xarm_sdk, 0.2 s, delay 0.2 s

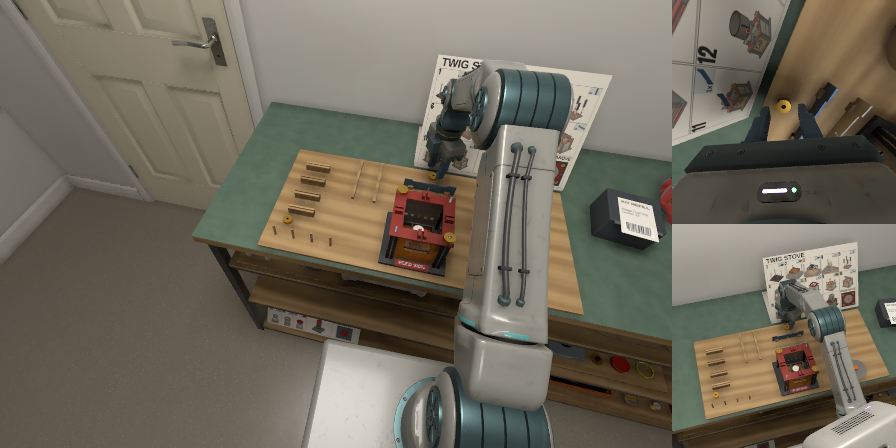R 695 18 53, 0 0 -100, -89 -46 0, 40. Camera -5 164 710, 57 11 -81, 19 -98 0
arm.set_servo_cartesian([695.1, 18.4, 53.4, 180.0, 0.2, -62.7])
arm.set_gripper_position(306)

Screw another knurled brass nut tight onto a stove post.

arm.set_servo_cartesian([695.0, 19.6, 51.3, 179.9, -0.3, -62.7])
